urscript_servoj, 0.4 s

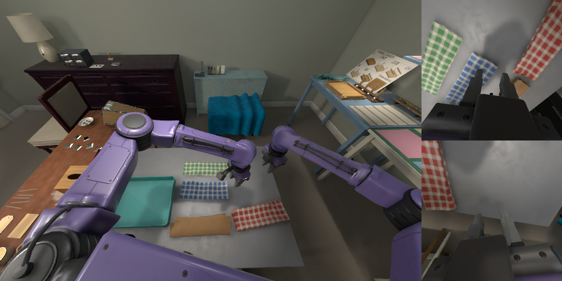R joints 82 40 87 92 -66 -99 -43, 534 -166 140, 0 0 -100, 81 59 0, 33. L joints 94 15 74 99 -63 -88 55, 428 -23 141, 0 0 -100, -81 -58 0, 34. Torso joints 776. Base. Camera 129 16 729, 64 16 -75, 23 -97 0
servoj([1.4340, 0.6967, 1.5219, 1.6097, -1.1522, -1.7358, -0.7464]) # right
rq_move(164) # right
servoj([1.6342, 0.2622, 1.2844, 1.7201, -1.0989, -1.5425, 0.9514]) # left
rq_move(164) # left
set_torso([0.776])
set_base([0.000, 0.000, 0.0000])

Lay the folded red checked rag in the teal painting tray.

servoj([1.4323, 0.6951, 1.5226, 1.6051, -1.1560, -1.7311, -0.7508]) # right
servoj([1.6314, 0.2631, 1.2837, 1.7162, -1.1008, -1.5404, 0.9465]) # left
set_base([-0.099, 0.008, -0.1709])
